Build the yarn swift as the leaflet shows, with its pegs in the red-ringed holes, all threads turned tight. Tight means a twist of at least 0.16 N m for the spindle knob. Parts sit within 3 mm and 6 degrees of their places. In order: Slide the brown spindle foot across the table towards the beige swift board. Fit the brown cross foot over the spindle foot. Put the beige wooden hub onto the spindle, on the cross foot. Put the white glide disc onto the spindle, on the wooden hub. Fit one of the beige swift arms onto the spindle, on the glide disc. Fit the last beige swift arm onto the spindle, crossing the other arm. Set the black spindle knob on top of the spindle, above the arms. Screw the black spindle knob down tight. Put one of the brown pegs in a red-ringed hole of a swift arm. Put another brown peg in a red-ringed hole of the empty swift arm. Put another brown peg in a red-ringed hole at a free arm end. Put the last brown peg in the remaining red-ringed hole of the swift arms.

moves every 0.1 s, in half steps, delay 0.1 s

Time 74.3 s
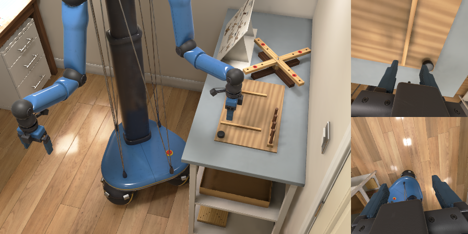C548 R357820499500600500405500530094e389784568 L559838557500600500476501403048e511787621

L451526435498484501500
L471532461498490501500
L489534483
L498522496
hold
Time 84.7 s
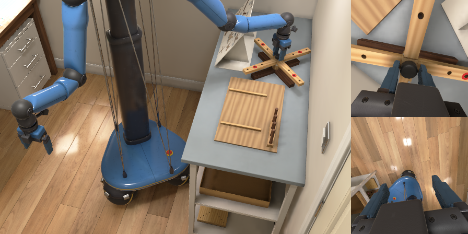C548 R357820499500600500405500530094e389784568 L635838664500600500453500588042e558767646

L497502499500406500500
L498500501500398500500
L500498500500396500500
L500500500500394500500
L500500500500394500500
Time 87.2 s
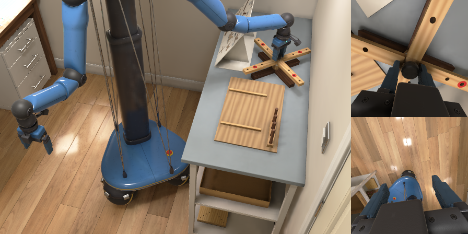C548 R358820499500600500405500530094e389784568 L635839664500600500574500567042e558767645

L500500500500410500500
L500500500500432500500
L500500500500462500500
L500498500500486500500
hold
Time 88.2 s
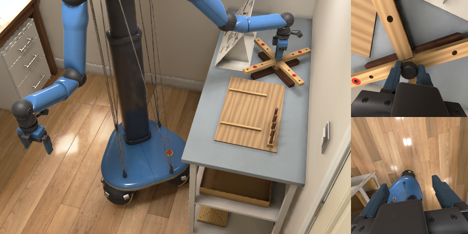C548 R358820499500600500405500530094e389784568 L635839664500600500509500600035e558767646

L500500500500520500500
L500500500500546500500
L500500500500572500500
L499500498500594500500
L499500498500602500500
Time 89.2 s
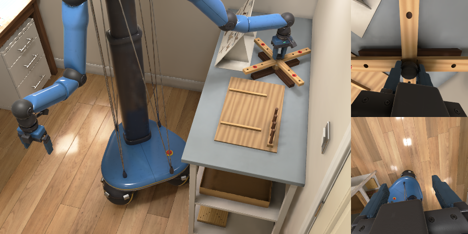C548 R358819499500600500405500530094e389784568 L635839664500600500599500513035e559767646

L496500497500606500500
L497500499500606500500
L497500499498606501500
L497500499498606501500
L497500499500606500500
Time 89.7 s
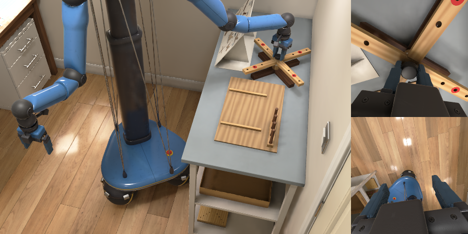C548 R358820499500600500405500530094e389784568 L636839664500600500563500422035e559767645

L497500499500606500500
L496500500498604501500
L496500500499604503500
L496500500501606502500
L496500502501606502500
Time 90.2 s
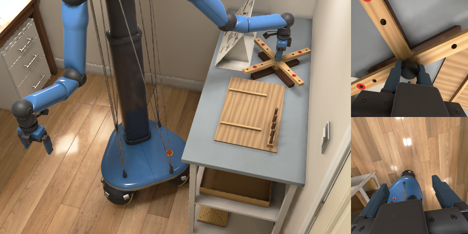C548 R358820499500600500405500530094e389784568 L636839664500600500467500406035e558767645

L496500502499606503500
L496500502500606500500
L496500502500606500500
L497500504501606502500
L499500503501606502500
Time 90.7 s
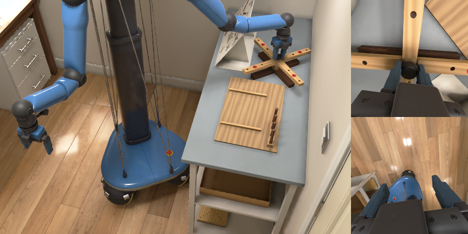C548 R358820499500600500405500530094e389784568 L635839663501600500402500479035e558768645

L499500503501604502500
L499500503501604502500
L499500503501604502500
L499500503501590502500
L499500503501570502500
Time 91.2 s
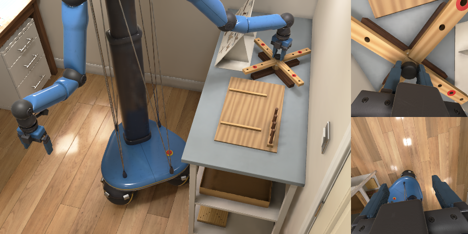C548 R357820498500600500405500530094e389784568 L635839663500600500430500572035e558768645

L499500503501540502500
hold
L501500502500502500500
hold
L501500502502500499510
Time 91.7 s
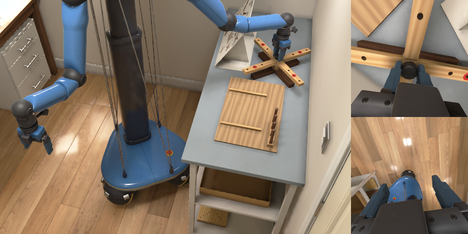C548 R357820498500600500405500530094e389784568 L635839663500600499458501591035e558768645

L501500502502500499507
hold
hold
L500500500501498502500
L500500500500480500500
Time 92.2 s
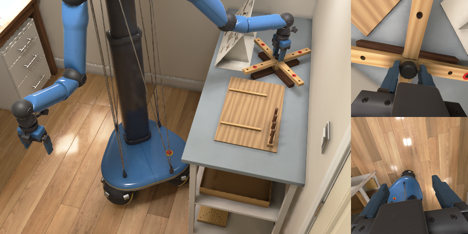C548 R358820499500600500405500530094e389784568 L635839664500600500458500591042e558768645

L500498500500456500500
L498500501500428500500
L500500500500406500500
L500500500500396500500
L500498500500394500500
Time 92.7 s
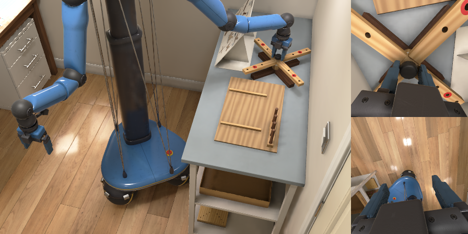C548 R357820499500600500405500530094e389784568 L635839664500600500413500549042e558767645

L500500500500394500500
L500500500500394500500
L500498500500394500500
L500500500500396500500
L500500500500396500500
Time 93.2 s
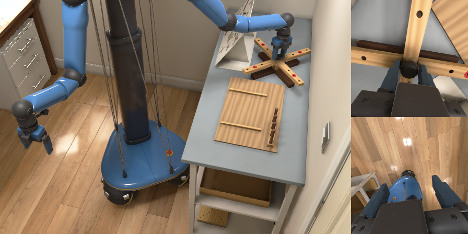C548 R358820499500600500405500530094e389784568 L635839664500600500413500451042e558767645

L500500500500394500500
L500500500500394500500
L500500500500394500500
L500498500500394500500
L498498501500394500500
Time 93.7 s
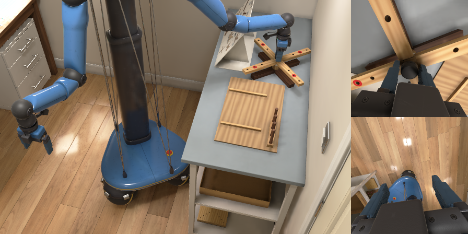C548 R358820499500600500405500530094e389784568 L635839664500600500496500400042e559767645

L498500501500396500500
L500500500500396500500
L500500500500394500500
L500500500500394500500
L500500500500394500500
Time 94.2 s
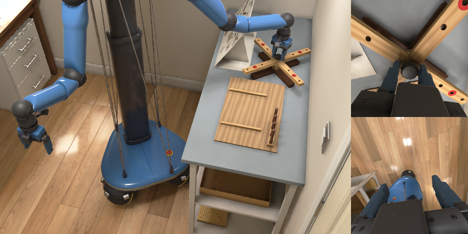C548 R358820499500600500405500530094e389784568 L635839664500600500583500444042e559767645

L500498500500394500500
L500498500500394500500
L500500500500396500500
L500500500500396500500
L500500500502394499500
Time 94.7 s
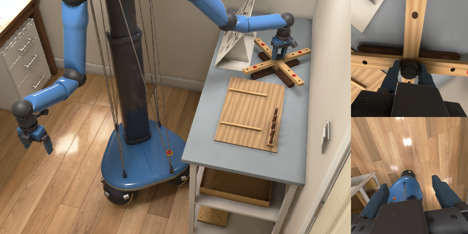C548 R357820499500600500405500530094e389784568 L635839664499600500591501541042e559767646

L500500500502394499500
L500500500500396500500
L500498500500410500500
L500498500500432500500
L498500501500460500500
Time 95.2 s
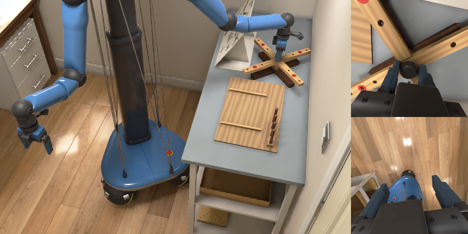C548 R358820499500600500405500530094e389784568 L635839664500600500521500598042e559767645

hold
L500500500500498500500
L500500500500500500460
L500500500500500500460
L500500500500500500460
hold
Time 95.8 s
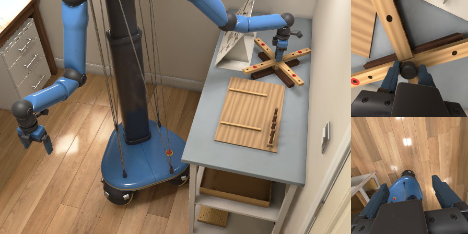C548 R358820499500600500405500530094e389784568 L635839664500600500509500600042e559767646

L500498500500500500462
hold
L500498500500502500500
L500498500500520500500
L500498500499546498500
L500498500499572498500
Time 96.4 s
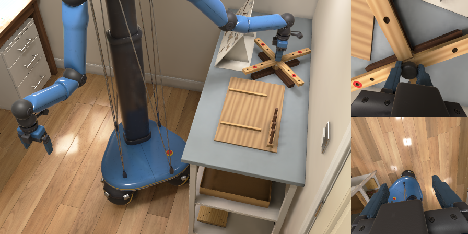C548 R358820499500600500405500530094e389784568 L635839664499600500521500598034e559767645

L500498500500594500500
L500498500500604500500
L500498500498606501500
L498498501498606501500
L498498501498606501500
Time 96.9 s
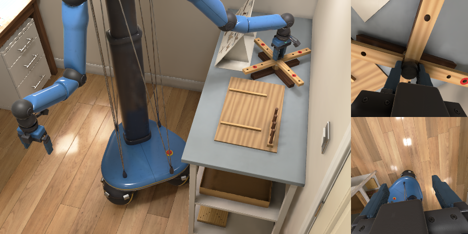C548 R358820499500600500405500530094e389784568 L635839664500600501591500542034e558767645

L498498501498606501500
L498498501500606500500
L498498501501606502500
L497498499501606502500
L497498499501606502500
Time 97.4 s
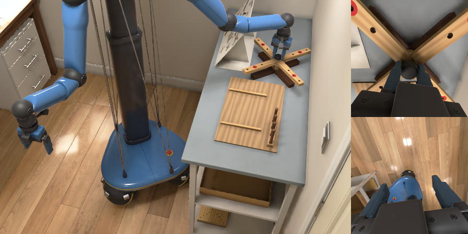C548 R358820499500600500405500530094e389784568 L635839664500600500583500445034e558768645

L498498501501604502500
L498498501501604502500
L498498501501606502500
L498498501501606502500
L498498501501606502500
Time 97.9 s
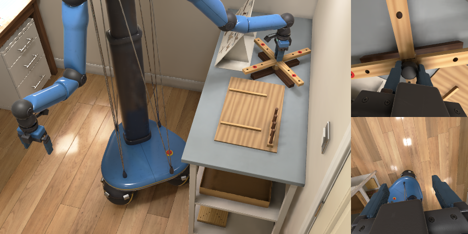C548 R358820499500600500405500530094e389784568 L635839664500600500497500400034e558767645

L498498501500606500500
L498498501500606500500
L498498501500606500500
L498500501500606500500
L498500501502606499500
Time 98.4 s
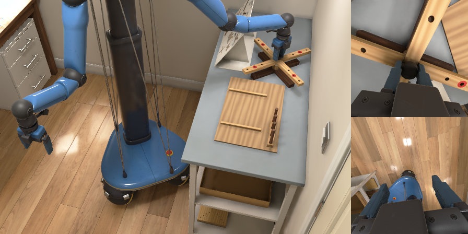C548 R358820499500600500405500530094e389784568 L635839664500600499413500451034e559767646

L498500501502606499500
L498500501500606500500
L499500503500606500500
L499500503500606500500
L501500502500604500500
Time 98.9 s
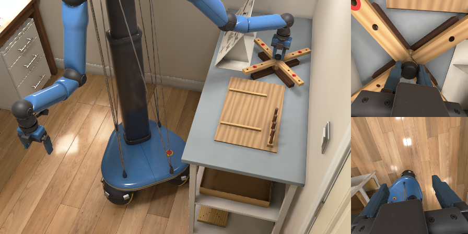C548 R357820498500600500405500530094e389784568 L635839664500600500413500549034e558767645

L500500500500588500500
L500500500500570500500
L501498502500542500500
hold
hold
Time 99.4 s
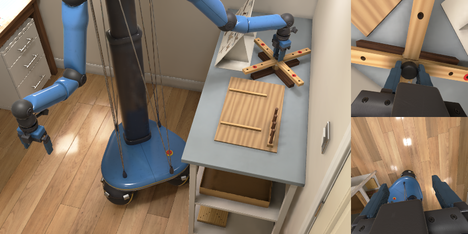C548 R358820499500600500405500530094e389784568 L635839664500600500459500591034e558767645

L501498502500500500510
L501498502500500500507
hold
hold
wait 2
L499500498500498500500
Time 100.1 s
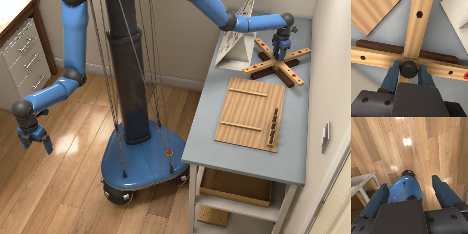C548 R358820499500600500405500530094e389784568 L635839664500600500459500591041e559767646

L499500498500480500500
L499500498500454500500
L500500500500428500500
L498500501500408500500
L498500501500398500500
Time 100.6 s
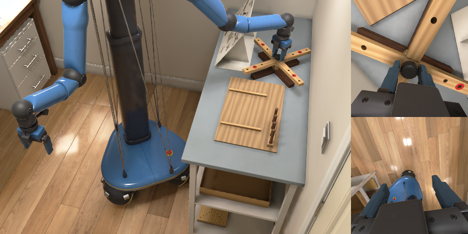C548 R358820499500600500405500530094e389784568 L635839664500600500431500572041e558767645

L500500500500394500500
L500500500500394500500
L500498500500394500500
L500498500500394500500
L500500500500394500500
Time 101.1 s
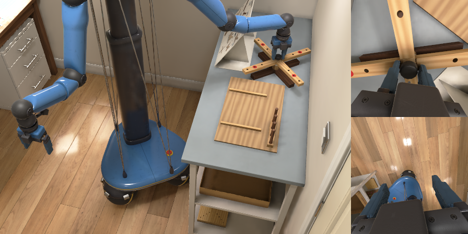C548 R358820499500600500405500530094e389784568 L635839664500600500402500480041e558768645

L500500500500394500500
L500500500500394500500
L500500500500396500500
L500500500500396500500
L500498500500394500500
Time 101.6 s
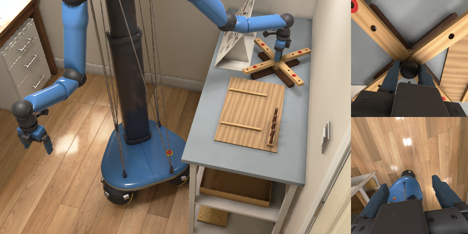C548 R358820499500600500405500530094e389784568 L635839664500600500466500406041e558768645

L500498500500394500500
L500500500500394500500
L500500500500394500500
L501500502500394500500
L500500500500394500500
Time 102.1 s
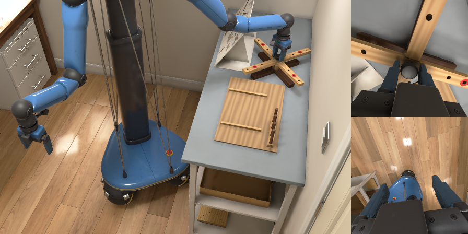C548 R358820499500600500405500530094e389784568 L635839664500600500562501422041e559767645

L498500501500394500500
L498498501500396500500
L500498500500394500500
L500500500500394500500
L500500500502396499500
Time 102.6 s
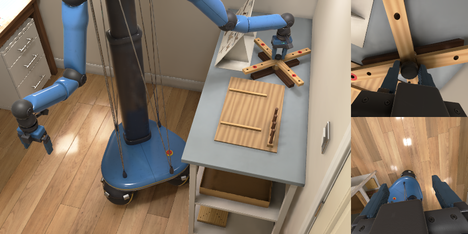C548 R358820499500600500405500530094e389784568 L635839664499600500599501512041e559767646

L500500500502394499500
L500500500500394500500
L500500500500396500500
L500498500500412500500
L500500500500432500500
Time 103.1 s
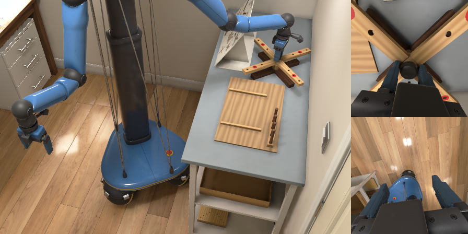C548 R358820499500600500405500530094e389784568 L635839664499600500542500591041e559767646

L500500500502460499500
L500500500502486499500
hold
L500498500500500500460
L500498500500500500460
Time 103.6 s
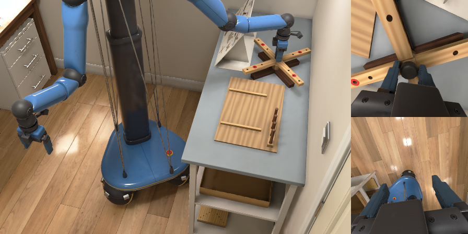C548 R358820499500600500405500530094e389784568 L635839664500600501510500600041e559767645

L498500501500500500460
hold
L498500501500502500490
L500500500500522500490
L500500500498546501490
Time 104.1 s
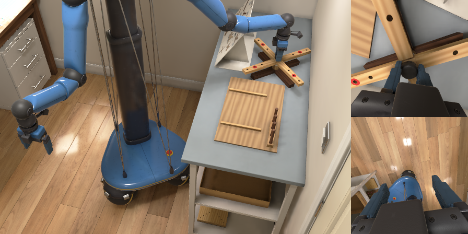C548 R358820499500600500405500530094e389784568 L635839664500600500510500600034e558767645

L500500500498572501500
L500500500500594500500
L500500500500602500500
L498500501498604501500
L498500501498606501500
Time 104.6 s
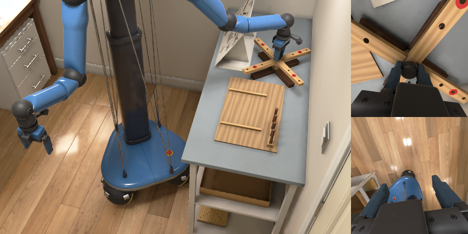C548 R358820499500600500405500530094e389784568 L635839664500600501574500568034e558767645

L498500501498606501500
L500500500500606500500
L500500500501606502500
L498500501499606503500
L498500501498606501500
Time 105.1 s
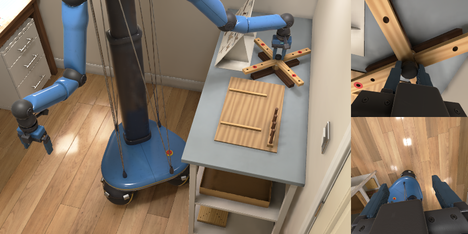C548 R357820499500600500405500530094e389784568 L635839664500600500596500472034e558768645

L498500501501606502500
L498500501501606502500
L498500501501604502500
L498500501501606502500
L498500501501606502500
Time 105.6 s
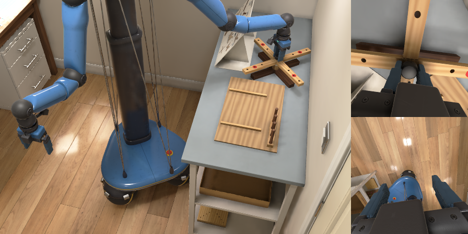C548 R358820499500600500405500530094e389784568 L635839664500600500527500404034e558767645

L498500501500606500500
L498500501500606500500
L498500501503606501500
L498500501502606499500
L498500501500606500500
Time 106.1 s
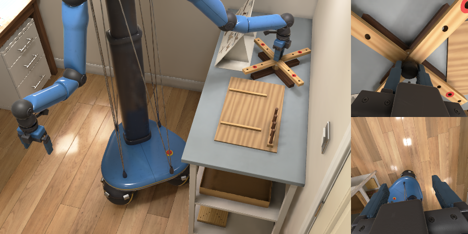C548 R358820499500600500405500530094e389784568 L635839664500600500432500427034e559767645

L498500501500606500500
L500500500500606500500
L500500500500606500500
L498500501500606500500
L498500501500604500500
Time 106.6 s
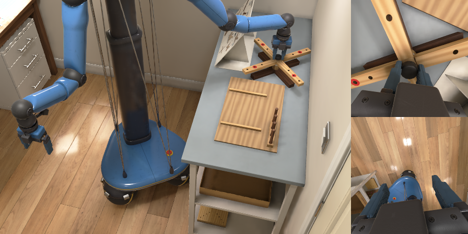C548 R357820499500600500405500530094e389784568 L635839664500600500402500520034e559767645

L498500501500604500500
L498500501500590500500
L498500501500568500500
L498500501500540500500
hold
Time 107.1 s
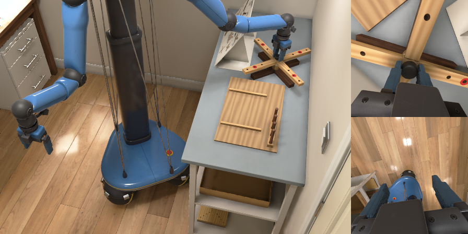C548 R358820499500600500405500530094e389784568 L635840664500600500453500588034e558767645

hold
L500500500500500500510
L500500500500500500508
hold
hold
L500500500500498500500
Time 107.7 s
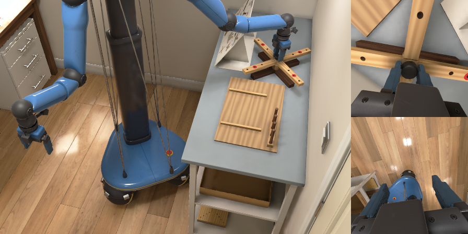C548 R357820499500600500405500530094e389784568 L635840664500600500459500591041e559767645

L501500502500480500500
L501498502500454500500
L500498500500428500500
L500500500500406500500
L500500500500396500500
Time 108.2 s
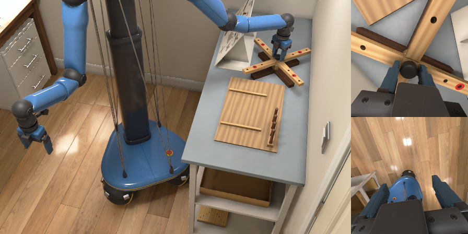C548 R358820499500600500405500530094e389784568 L635840664500600500431500573042e559767645

L500498500500394500500
L500500500500396500500
L500500500500396500500
L500498500500394500500
L500500500500394500500
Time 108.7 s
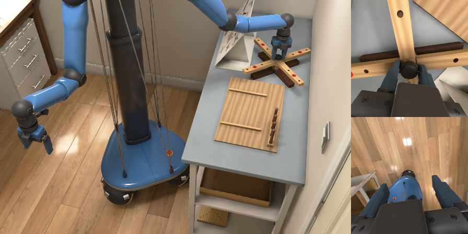C548 R358820499500600500405500530094e389784568 L635840664500600500402500481042e559767646

L500500500500394500500
L500500500500394500500
L500500500500394500500
L498500501500396500500
L500498500500394500500
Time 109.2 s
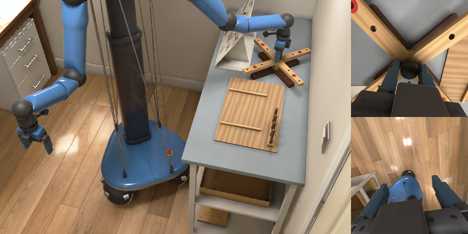C548 R358820499500600500405500530094e389784568 L635840664500600500466500406042e559767646

L500498500500394500500
L500500500500396500500
L500500500500394500500
L500500500500394500500
L500500500500396500500
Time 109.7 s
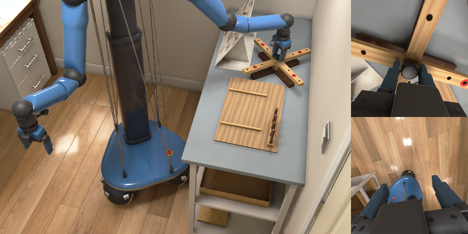C548 R357820499500600500405500530094e389784568 L635840664500600500562500422042e559767645

L500500500500394500500
L500498500500394500500
L500498500500394500500
L500500500500394500500
L498500501500394500500
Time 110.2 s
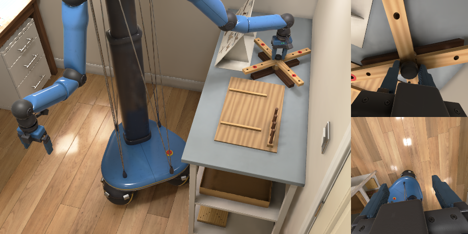C548 R358820499500600500405500530094e389784568 L635840664500600500599500512042e559767645

L498500501500394500500
L500500500500396500500
L500498500500396500500
L500498500502410499500
L500500500502432499500
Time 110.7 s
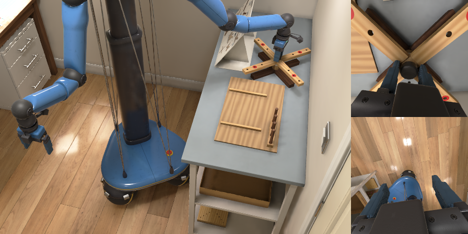C548 R358820499500600500405500530094e389784568 L635840664500600500542500591042e559767646

L500500500500462500500
L500500500500486500500
hold
L500500500500500500460
L500500500500502500460
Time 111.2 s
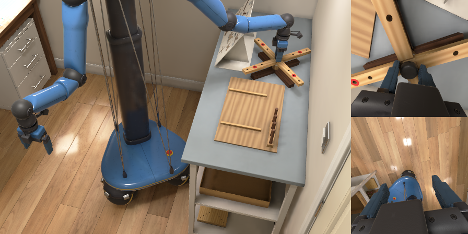C548 R358820499500600500405500530094e389784568 L635840664500600500509500600042e559767645

L500498500500502500460
hold
L500500500500500500490
L500500500500500500490
L500500500500502500490
L500500500500518500500
L500500500500542500500
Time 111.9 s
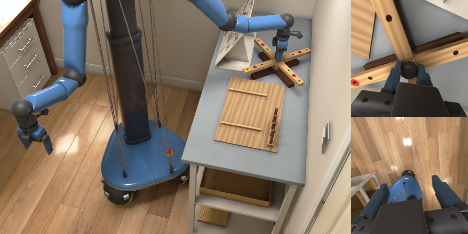C548 R357820499500600500405500530094e389784568 L635840664500600500511500599034e559767645

L500500500498570501500
L500500500498592501500
L500500500500600500500
L500500500498602501500
L500500500498602501500
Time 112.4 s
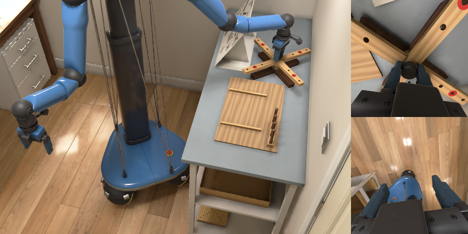C548 R357820499500600500405500530094e389784568 L635840664500600501572500569034e558767645

L500500500500600500500
L500500500498602501500
L500500500498602501500
L498500501500602500500
L498500501501602502500
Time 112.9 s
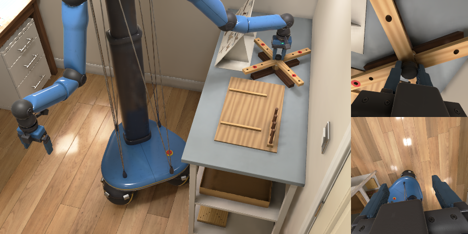C548 R357820499500600500405500530094e389784568 L635840664500600500598500479034e558767645

L498500501501602502500
L498500501500602500500
L498500501500602500500
L498500501501602502500
L500500500501602502500
